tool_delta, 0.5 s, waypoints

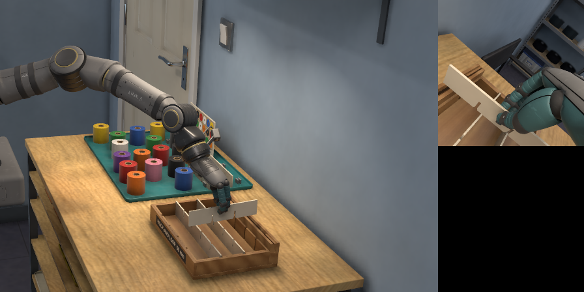R 52 686 1453, 22 97 6, 49 -6 -87, 0, tips 13 33 104, 17 46 105, 4 45 105. Base. Camera 803, 2 35 94, 100 -7 0

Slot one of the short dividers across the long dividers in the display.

R474527524498498513500t500504499i500498499m500498499 B500500500
